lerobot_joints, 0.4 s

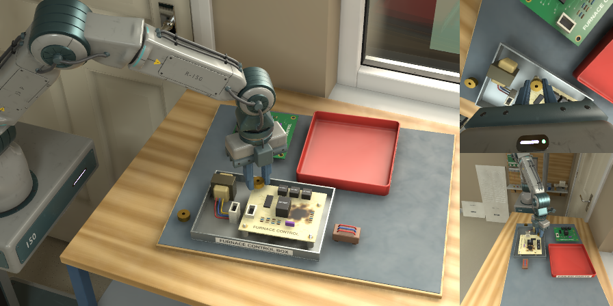R joints 3 37 28 91 -20 56 -103, 593 152 57, 1 0 -100, 72 69 0, 24. Torso joints 512. Base. Camera 999 -872 1122, -31 68 -67, 93 37 -5
{"j1.pos": 3.2, "j2.pos": 37.0, "j3.pos": 27.7, "j4.pos": 91.3, "j5.pos": -19.9, "j6.pos": 56.3, "j7.pos": -102.8, "grip.pos": 22, "t1.pos": 512.1, "forward.pos": 0.0, "left.pos": 0.0, "turn_left.pos": 0.0}

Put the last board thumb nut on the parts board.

{"j1.pos": 10.4, "j2.pos": 40.1, "j3.pos": 39.4, "j4.pos": 90.7, "j5.pos": -28.8, "j6.pos": 59.8, "j7.pos": -146.6, "grip.pos": 16, "t1.pos": 512.3, "forward.pos": 0.1, "left.pos": 0.0, "turn_left.pos": 0.0}
